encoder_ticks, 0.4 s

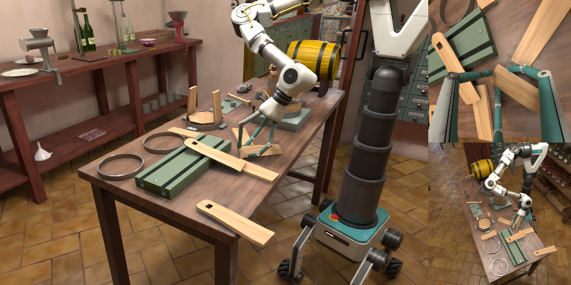R joints 66 46 -112 119 33 -88 -54, 496 -246 24, 32 -36 -87, -72 50 -48, 48, tips 0 -25 197, 31 10 199, -31 12 198. Torso joints 456. Base. Camera 1208 361 517, -61 -66 -45, -73 68 0
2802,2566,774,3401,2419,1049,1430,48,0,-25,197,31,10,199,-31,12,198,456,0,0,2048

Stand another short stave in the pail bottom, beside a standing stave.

2765,2522,849,3356,2500,969,1622,32,0,-25,197,17,10,197,-18,10,196,456,0,0,2048
